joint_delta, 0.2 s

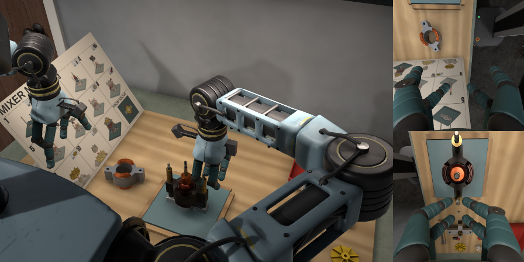R joints 97 43 -100 107 -87 84 -113, 452 -145 150, 0 0 -100, 100 -6 0, 16, tips 19 -18 130, 19 14 129, -19 14 129, -19 -15 129. L joints 103 59 -94 123 -81 92 -119, 392 194 211, 0 -1 -100, -100 6 0, 112, tips 19 64 132, 19 -71 129, -19 -24 131, -19 24 131. Torso joints 754. Base. Camera -116 -324 780, 72 27 -64, 34 -94 -1

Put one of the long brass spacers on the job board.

R484501490502482483502510t500497501i500507502m500507502r500493502 Lt500500500i500500500m500500501r500500500 B500500500
